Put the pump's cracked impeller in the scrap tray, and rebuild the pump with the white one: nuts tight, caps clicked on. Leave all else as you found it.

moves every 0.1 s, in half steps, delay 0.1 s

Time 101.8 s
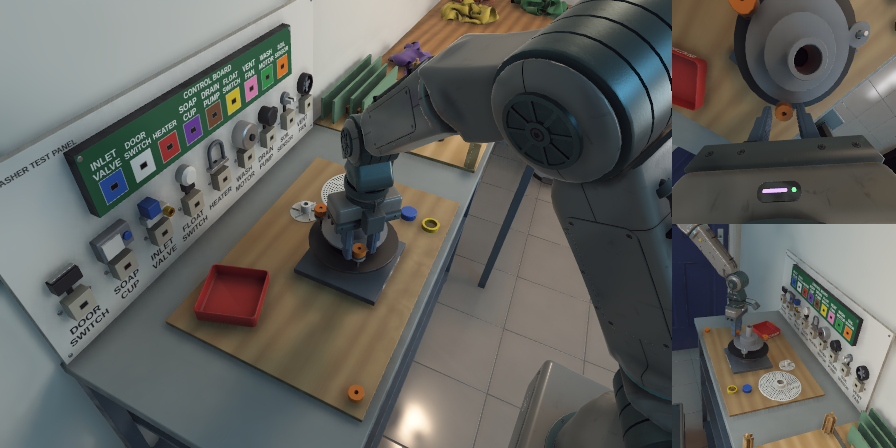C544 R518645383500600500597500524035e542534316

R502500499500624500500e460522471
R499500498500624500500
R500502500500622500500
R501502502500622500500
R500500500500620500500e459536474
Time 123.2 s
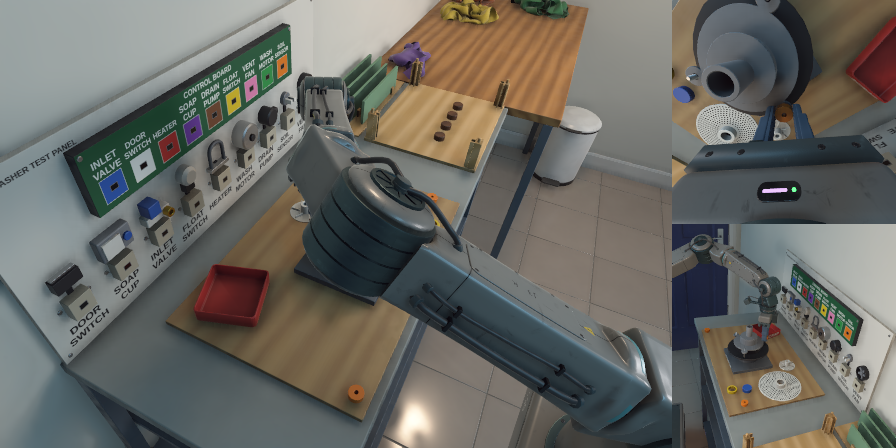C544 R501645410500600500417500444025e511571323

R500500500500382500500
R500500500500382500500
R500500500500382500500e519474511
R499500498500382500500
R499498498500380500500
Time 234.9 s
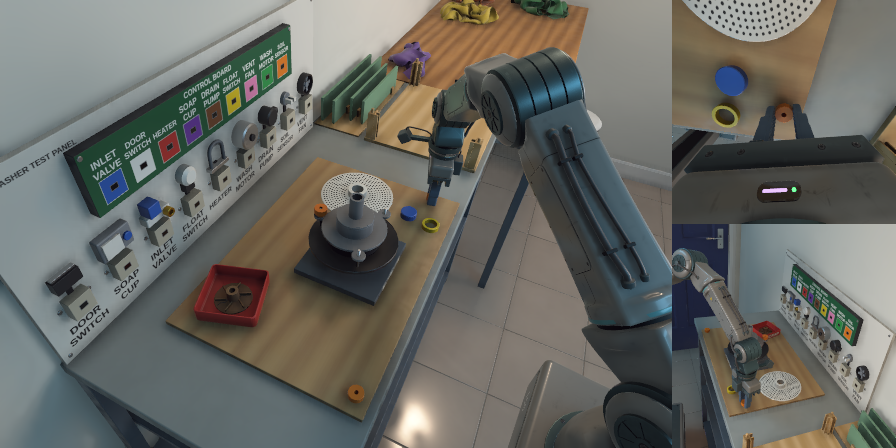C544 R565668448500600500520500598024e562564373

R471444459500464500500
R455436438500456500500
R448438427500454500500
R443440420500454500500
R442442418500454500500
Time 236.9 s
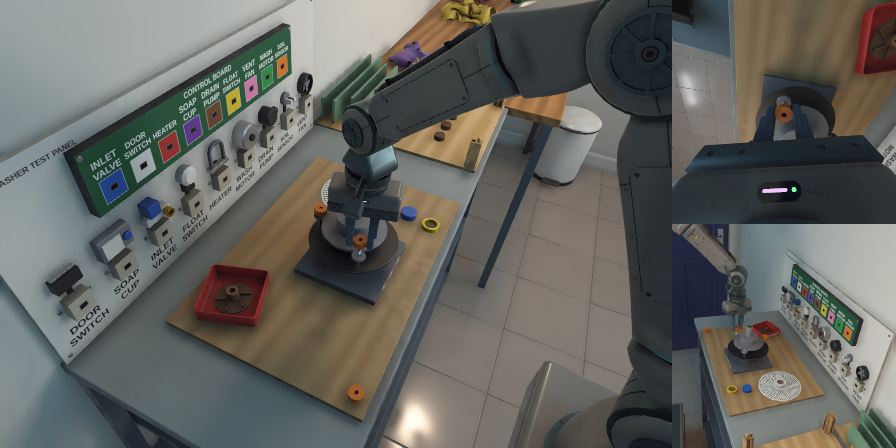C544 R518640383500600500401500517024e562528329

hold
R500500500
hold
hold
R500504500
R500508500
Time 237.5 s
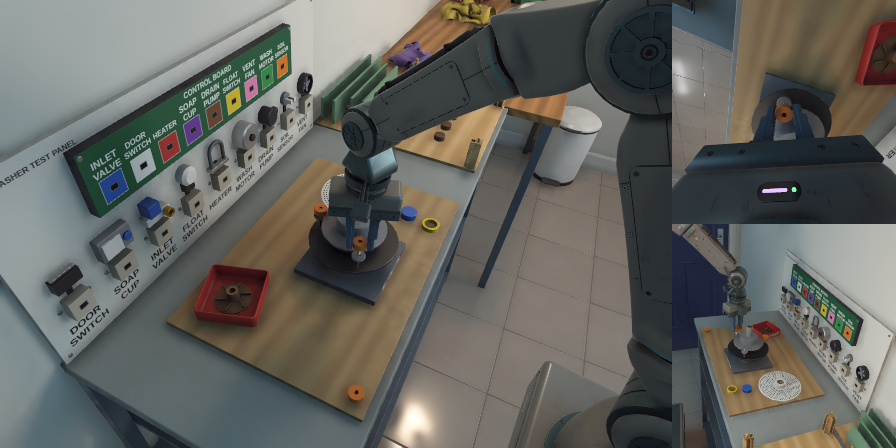C544 R518640383500600500400500508024e562528330

R500512500
R500512500
R500512500
R500512500
R500510500
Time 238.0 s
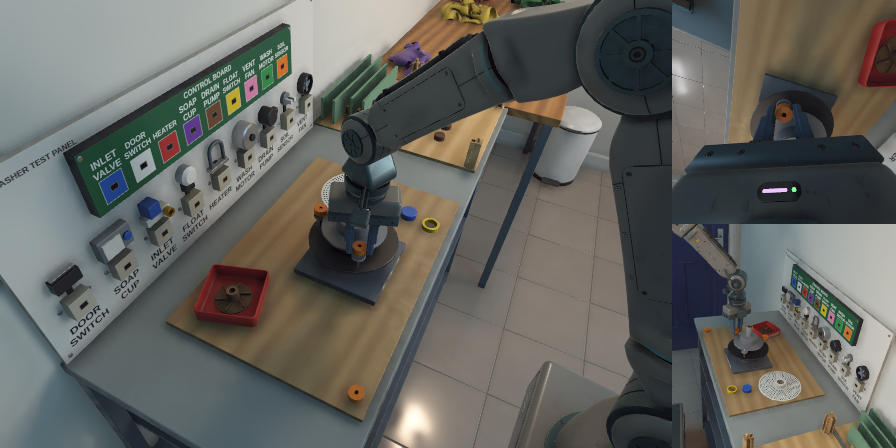C544 R518644383500600500400500508024e561529331

R500510500
hold
hold
R500500500
hold
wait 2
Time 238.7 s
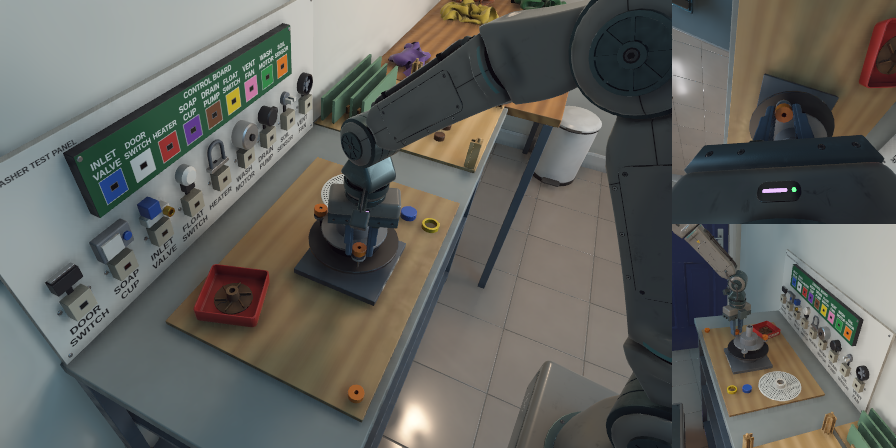C544 R517644383500600500400500508024e561529331

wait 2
R500502500500548500500
R500502500500596500500
R500504500500618500500
R500504500500620500500
R502504499500620500500
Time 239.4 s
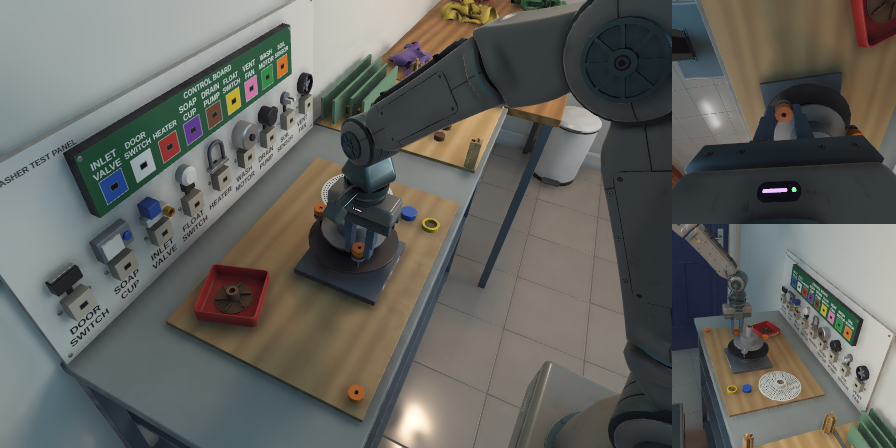C544 R517644383500600500419500559024e558529329

R502504499501620502500
R502504499500620500500e471506478
R502504499500620500500
R502504499500620500500
R502504499498622501500
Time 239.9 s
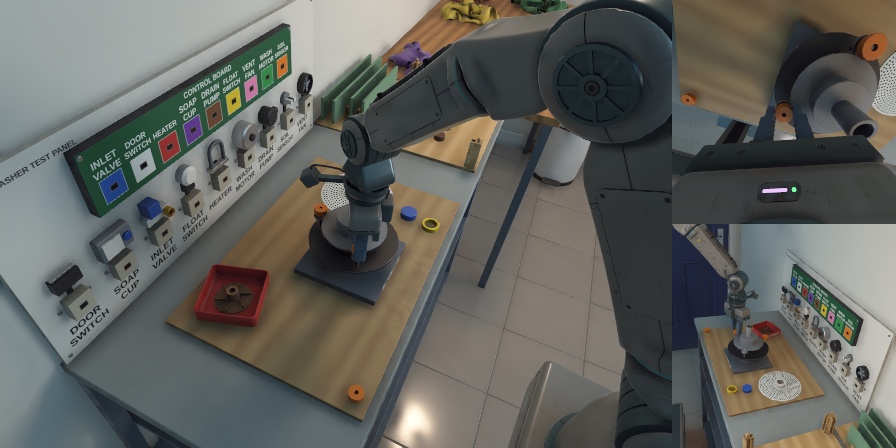C544 R517644383500600500514500599024e552530324

R502504499498622501500
R502504499500620500500e466512477
R502504499498620501500
R502504499498620501500
R502504499500620500500
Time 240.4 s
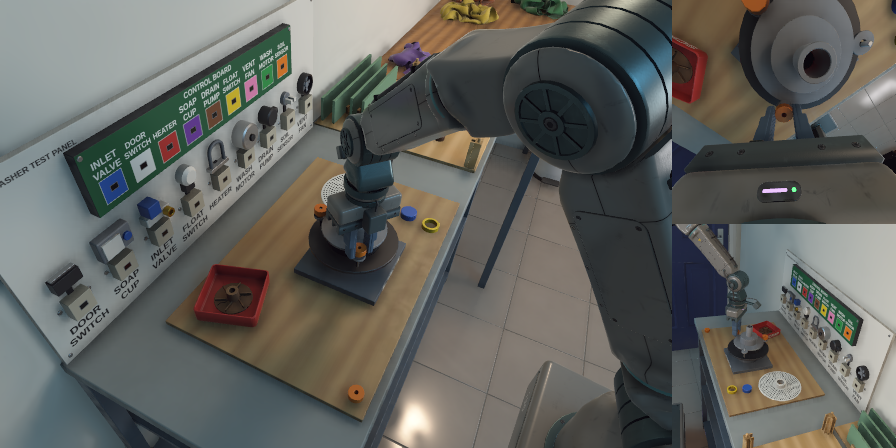C544 R518644383500600500594500533024e545533318

R502504499500620500500e461520473
R502504499498620501500
R502504499498620501500
R502504499500620500500
R502504499500620500500e457532471
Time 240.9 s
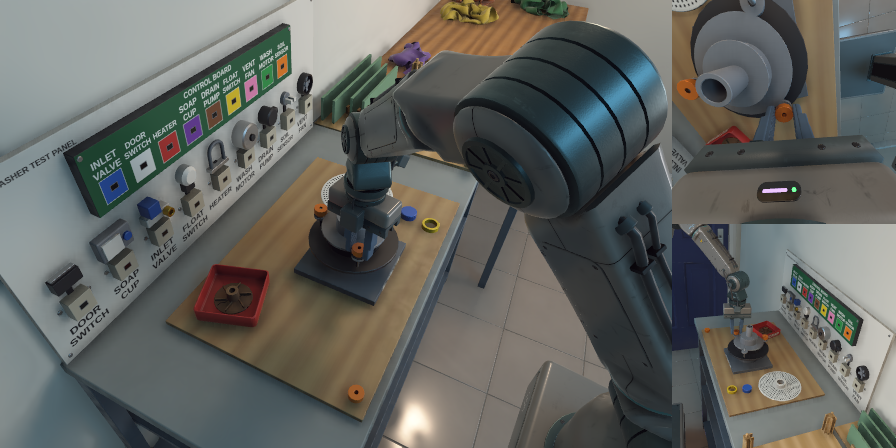C544 R518644383500600500573500432024e536537312

R502506499500622500500
R502506499500622500500
R502506499500620500500
R502506499500620500500e456544476
R502506499500620500500
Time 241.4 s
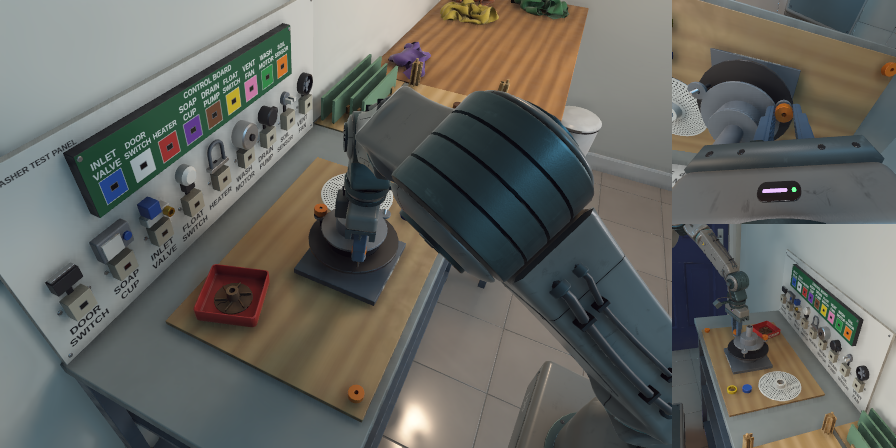C544 R518644383500600500474500403024e525546305

R502506499500612500500
R502506499500572500500
hold
R502506499498506501500
hold
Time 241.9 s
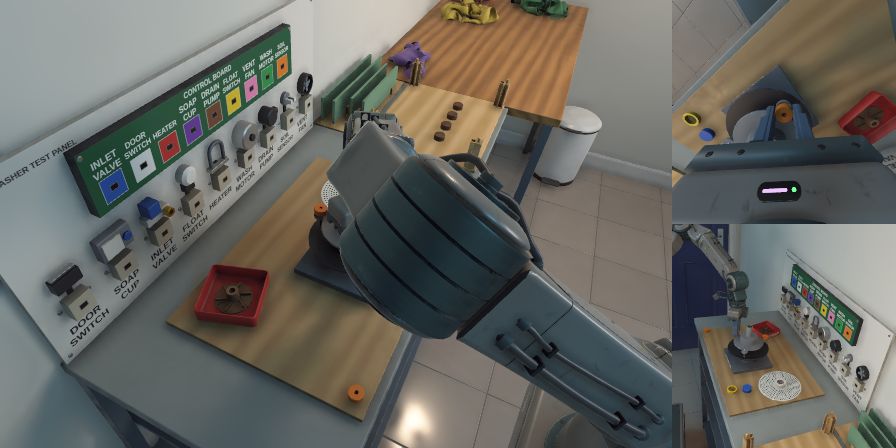C544 R518644383500600501415500447024e518553301

hold
R500500500500500500500
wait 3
R500500500500500500510
hold
hold
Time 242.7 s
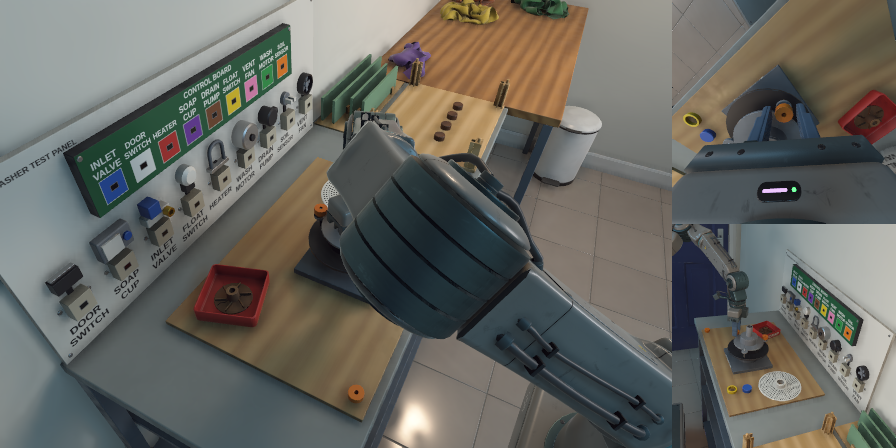C544 R518644383500600500415500448034e518553301

hold
R500500500500496500500
R500502500500460500500
R502504499499412498500
R503502501499384498500
R501500502500378500500
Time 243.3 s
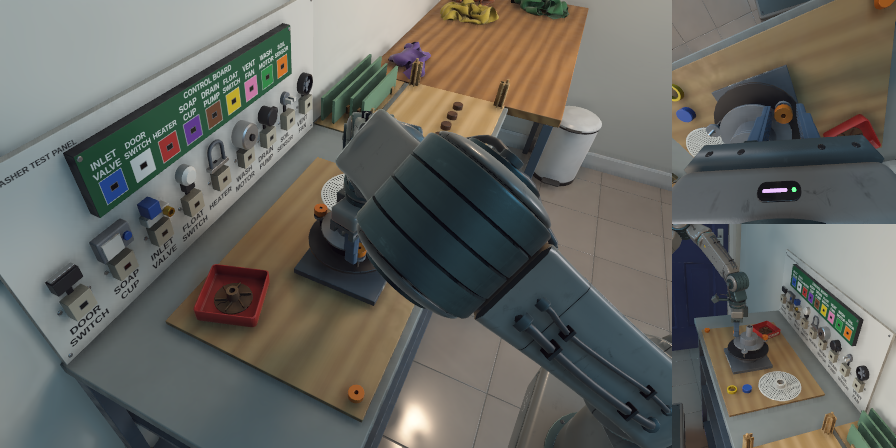C544 R518645383500600500443500418034e521550303

R500500500501376502500e539462523
R500500500500376500500
R500500500500376500500
R500498500500378500500
R502498499500378500500
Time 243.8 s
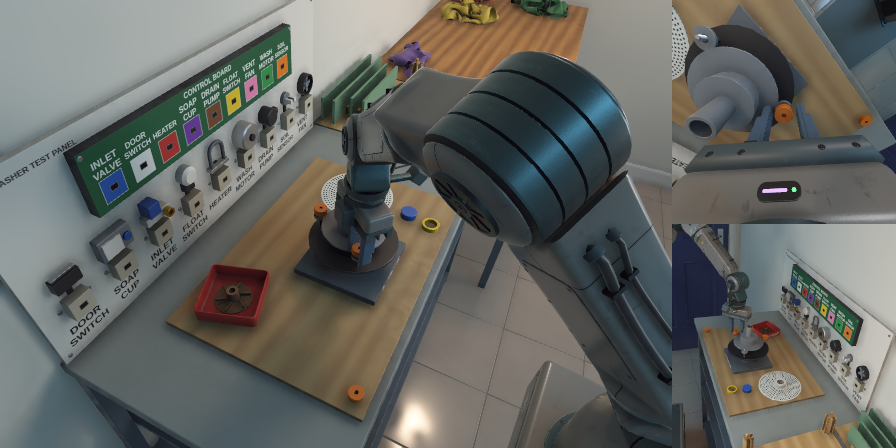C544 R518645383500600500550500413034e532540310

R500500500500376500500
R498500501500376500500
R500498500500378500500e533484521
R500498500500378500500
R500500500500376500500
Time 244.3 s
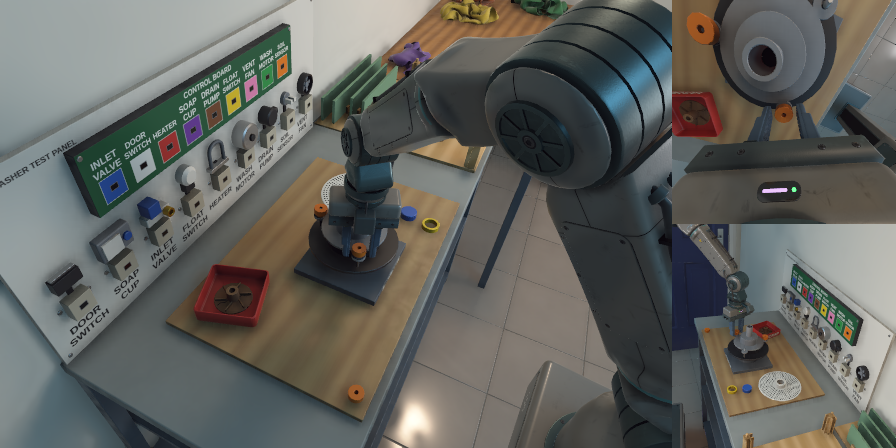C544 R518645383500600500600500507034e542534317

R501500502500376500500
R502500499502378499500
R500498500500378500500
R500500500500378500500e524494518
R501500502500376500500
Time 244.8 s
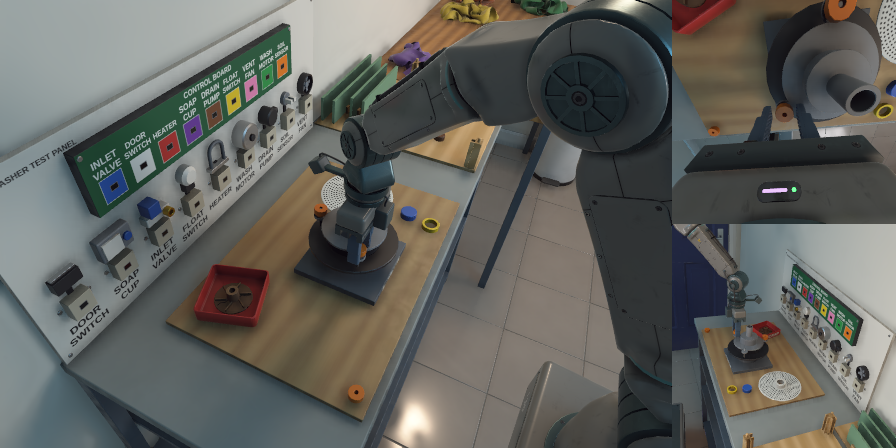C544 R518645383500600500536500593034e550531323

R499500498500380500500
R500498500500418500500
R501500502500464500466
hold
hold
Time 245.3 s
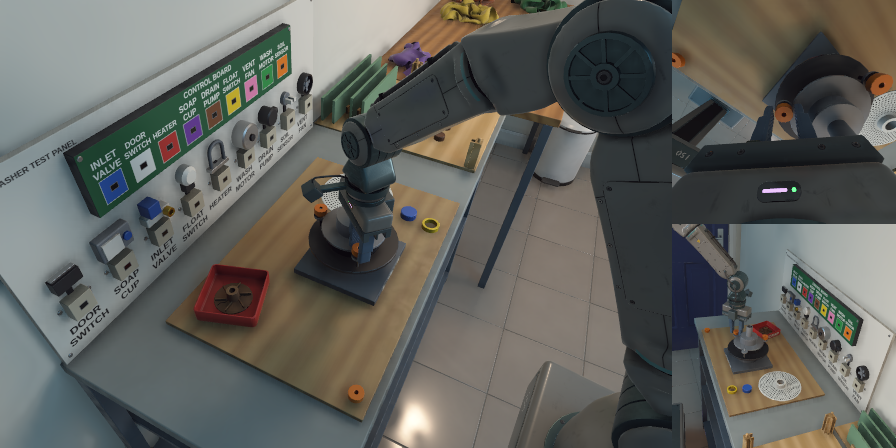C544 R518645383500600500466500594025e555530327

hold
R500500500500504500500
R500500500500542500500
R500500500500588500500
R500500500500616500500
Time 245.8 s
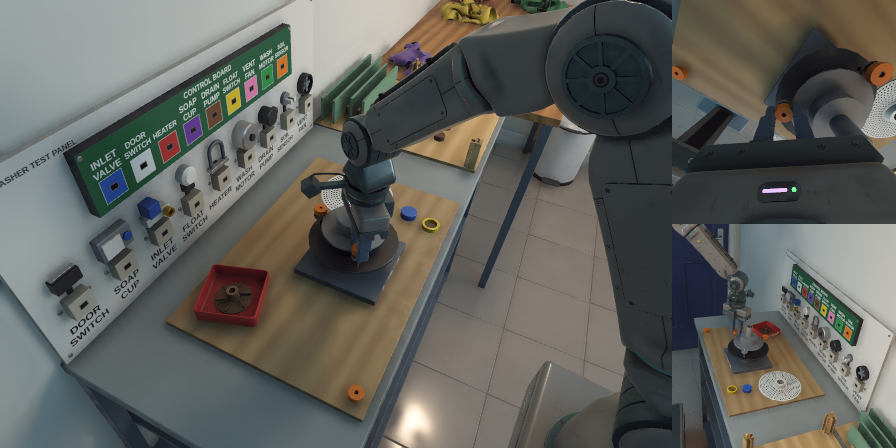C544 R518645383500600500486500599025e555530326

R500500500500622500500e469506475
R500500500500624500500
R500500500500624500500
R500500500500624500500
R500500500500624500500
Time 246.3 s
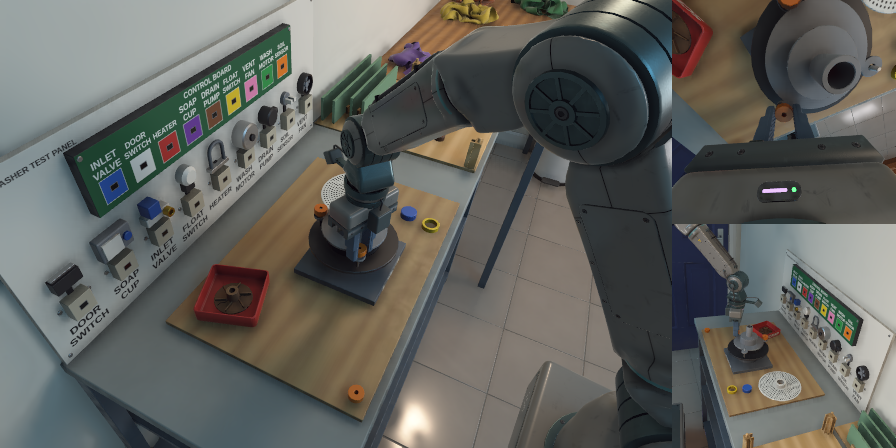C544 R518645383500600500583500556025e547532321

R500502500500622500500e465516475
R500502500500622500500
R500502500500624500500
R500502500500624500500
R502502499500624500500e460526471
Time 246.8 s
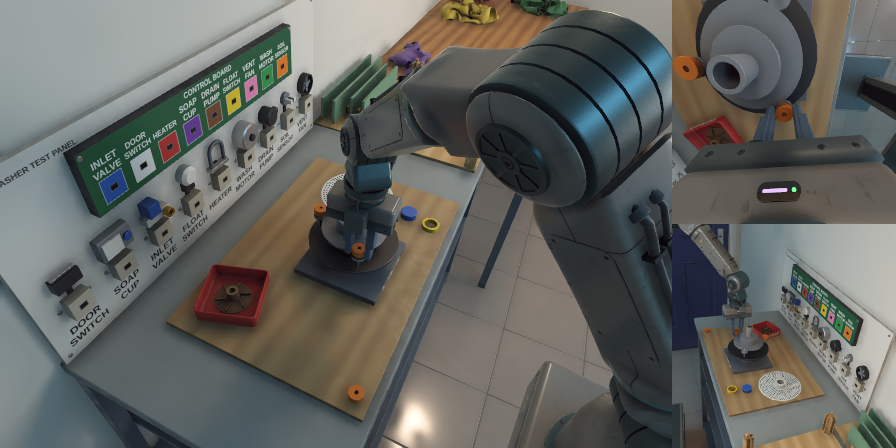C544 R517645383500600500586499449025e539536314

R502502499500624500500
R502502499500622500500
R502502499500622500500e456534473
R502502499500624500500
R502502499500624500500
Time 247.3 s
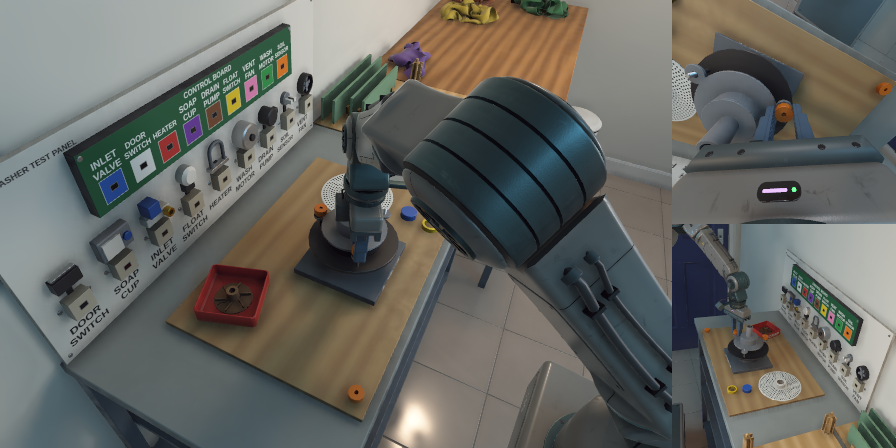C544 R517645383500600500492500400025e528543307

R502502499500624500500
R502502499500620500500e459546477
R502502499500582500500
R502502499500536500500
hold
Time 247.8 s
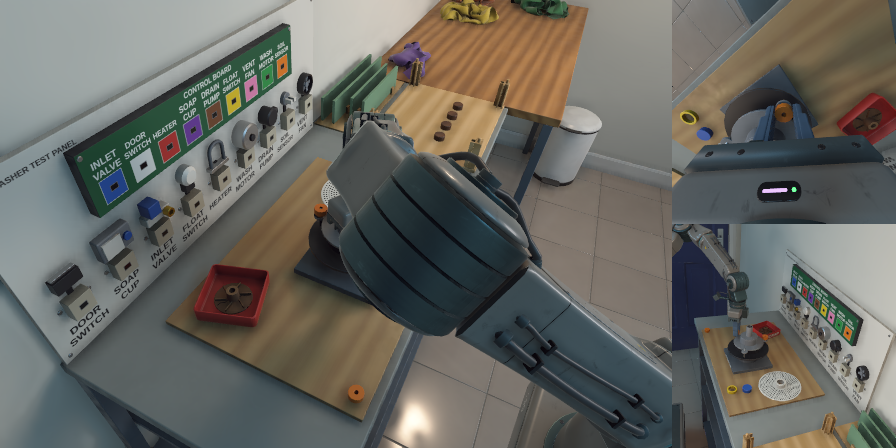C544 R517645384500600500415500447025e519553302

hold
R502502499500498500510
hold
hold
hold
R500500500500496500500
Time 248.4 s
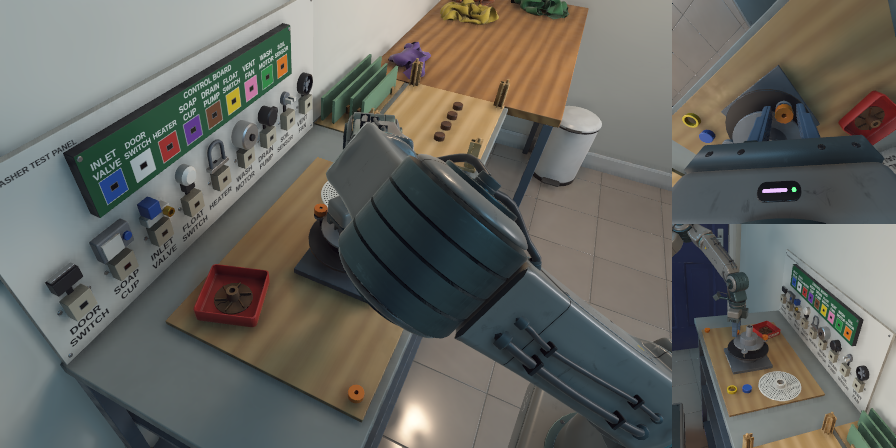C544 R518645383500600500415500448035e518554301

R500500500500460500500
R500500500500412500500
R503498501500384500500
R503498501500378500500e537462521
R500500500500378500500
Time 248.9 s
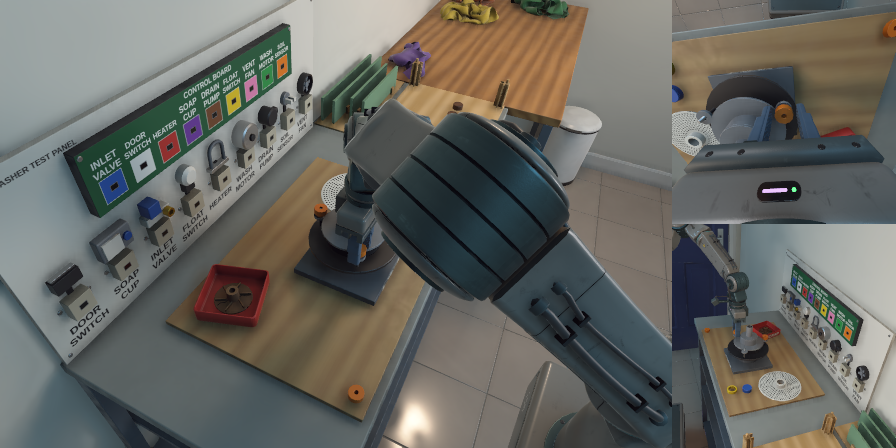C544 R518645383500600500463500407035e523548304

R497500499500376500500
R500498500500376500500
R500498500500376500500
R500500500500378500500
R500500500500378500500
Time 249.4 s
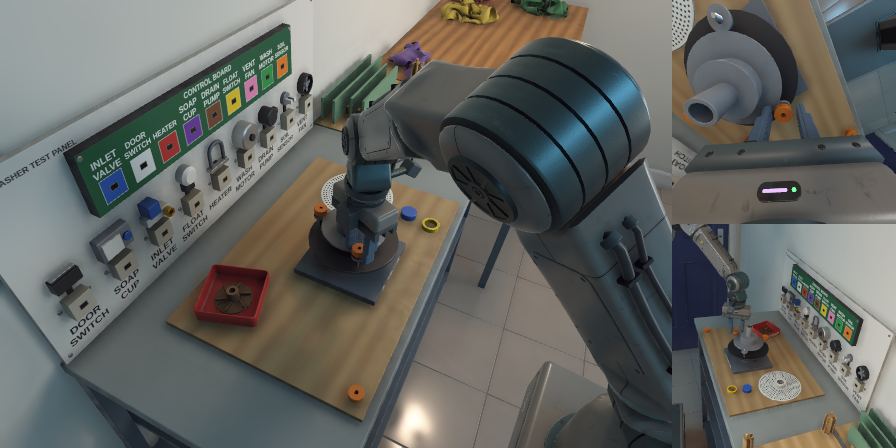C544 R518645383500600500568500427035e534539311

R500500500500376500500e534480523
R500500500500376500500
R500500500500378500500
R501498502500378500500
R501498502501376502500
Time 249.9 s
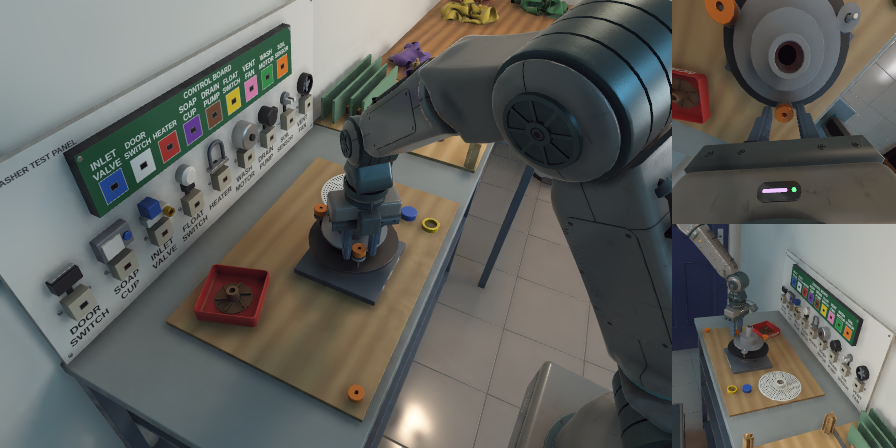C544 R518645383500600500596500529035e544534318

R500500500500376500500
R500500500500378500500e524492518
R500500500500378500500
R500500500500376500500
R500500500502380499500
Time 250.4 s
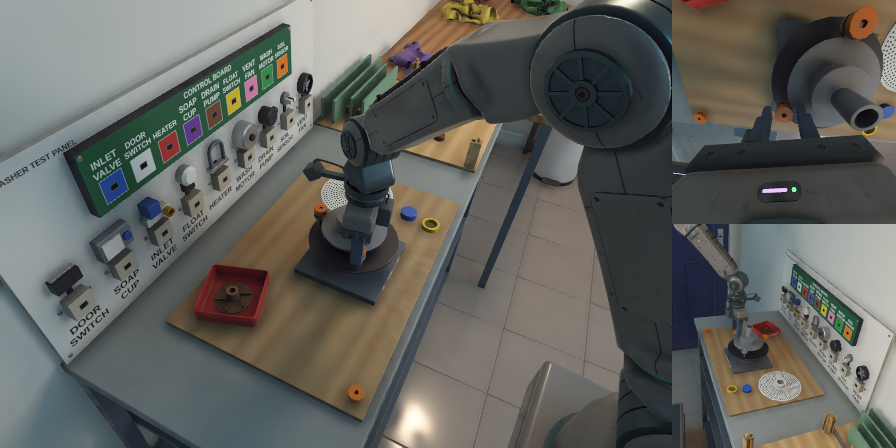C544 R518645383500600500515500599035e551531324

R500500500500418500500
R499500498500464500465
hold
hold
hold
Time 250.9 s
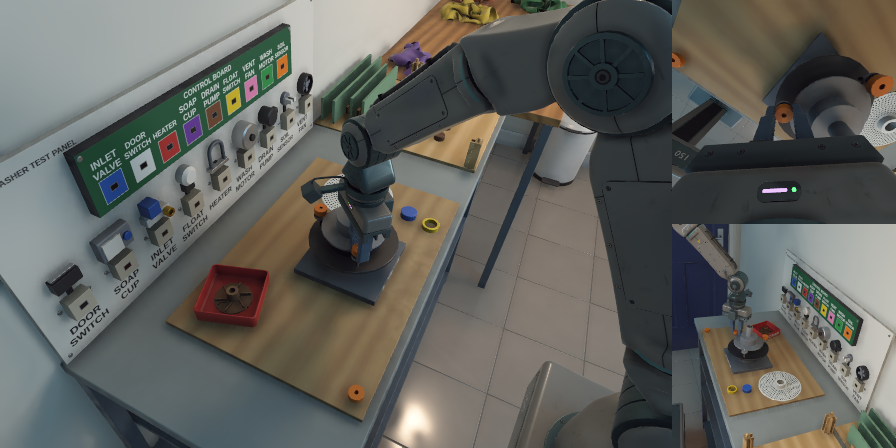C544 R517645383500600500466500594024e555530327

R502500499500504500500
R502500499500542500500
R502500499500590500500
R502500499500616500500e473506477
R502500499500622500500
R502500499500624500500
